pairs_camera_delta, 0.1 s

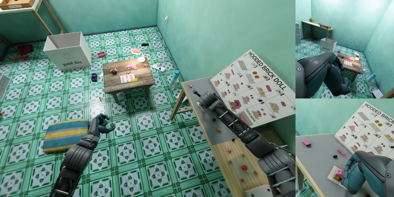R 390 42 824, -1 48 88, 86 -44 25, 0, tips 17 40 100, 20 53 102, 7 44 68, -10 40 60. L -186 118 617, 59 -6 81, 62 68 -40, 13, tips 18 -27 107, 17 -67 107, 6 -44 74, -10 -40 66. Base. Head -13 60. Camera 1516, 0 -50 -87

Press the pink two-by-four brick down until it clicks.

R: position x=-6 y=+25 z=+17 rotation rx=-1.5 ry=-0.2 rz=-0.2 grip=+1 thumb thumb_x=+1 thumb_y=-2 thumb_z=+5 index index_x=-1 index_y=+1 index_z=+4 middle middle_x=+0 middle_y=+0 middle_z=-2 ring ring_x=+0 ring_y=+1 ring_z=-1 | L: position x=+0 y=+0 z=+2 grip=-1 index index_x=+0 index_y=+0 index_z=+0 middle middle_x=+0 middle_y=+0 middle_z=+0 ring ring_x=+0 ring_y=+0 ring_z=+0 | base forward=+0 left=+0 turn_left=+0.0
